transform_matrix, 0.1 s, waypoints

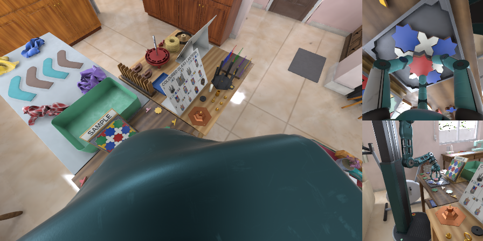R 261 149 47, 0 0 -100, -87 50 0, 48, tips 0 -33 152, 28 16 151, -28 16 152. Base. Camera 84 -24 850, 37 -16 -91, -40 -92 0
matrix: -0.499 -0.867 0.004 0.261 -0.867 0.499 0.001 0.149 -0.003 -0.003 -1.000 0.047; gripper: 0.048; thumb: 0.000 -0.033 0.152; index: 0.028 0.016 0.151; middle: -0.028 0.016 0.152
base: 0.000 0.000 0.000

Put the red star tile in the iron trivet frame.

matrix: -0.503 -0.864 0.001 0.261 -0.864 0.503 -0.001 0.149 0.000 -0.001 -1.000 0.037; gripper: 0.033; thumb: 0.000 -0.024 0.149; index: 0.017 0.010 0.148; middle: -0.017 0.009 0.147
